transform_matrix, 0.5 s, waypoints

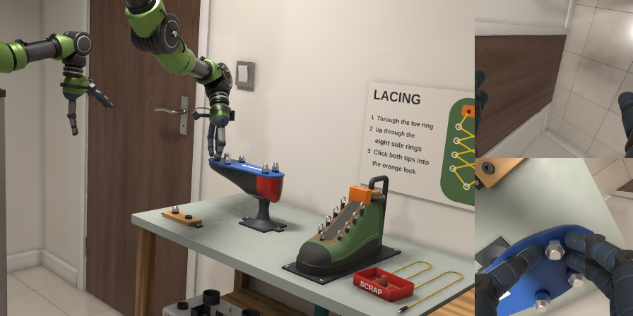R 592 -85 964, 1 2 -100, 46 89 2, 23, tips 0 -21 145, 12 19 146, -12 19 146. L 362 264 1037, 53 8 -85, -84 -13 -53, 126, tips 0 75 145, 12 -74 147, -12 -74 147. Base. Camera -551 -1372 1287, 68 71 -19, 73 -68 6
right matrix: -0.889 0.459 0.005 0.592 0.459 0.888 0.019 -0.085 0.004 0.019 -1.000 0.964; gripper: 0.023; thumb: 0.000 -0.021 0.145; index: 0.012 0.019 0.146; middle: -0.012 0.019 0.146
left matrix: 0.150 -0.837 0.526 0.362 -0.989 -0.128 0.078 0.264 0.002 -0.532 -0.847 1.037; gripper: 0.126; thumb: 0.000 0.075 0.145; index: 0.012 -0.074 0.147; middle: -0.012 -0.074 0.147
base: 0.000 0.000 0.000

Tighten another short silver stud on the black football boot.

right matrix: -0.874 0.486 0.007 0.592 0.486 0.874 0.016 -0.085 0.002 0.018 -1.000 0.960; gripper: 0.015; thumb: 0.000 -0.017 0.145; index: 0.012 0.015 0.146; middle: -0.012 0.015 0.146
left matrix: 0.148 -0.841 0.521 0.362 -0.989 -0.123 0.081 0.264 -0.004 -0.527 -0.850 1.036
base: -0.001 0.000 0.000
